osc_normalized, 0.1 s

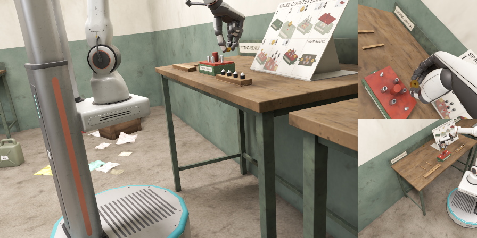R 554 -203 970, 3 0 -100, 99 11 3, 20, tips 22 42 177, 34 84 178, 9 82 178, -14 60 79, -31 59 72. Base. Camera -375 -1227 1058, 50 82 -28, 83 -55 -11

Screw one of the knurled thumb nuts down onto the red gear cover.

[-0.123, -0.049, 0.001, -0.009, -0.002, 0.022, 0.93, 0.000, 0.000, 0.000, 0.000, 0.000, 0.000, 0.000, 0.000, 0.000, 0.000, 0.000, 0.000, 0.000, 0.000, 0.000, 0.000, 0.000, 0.000]
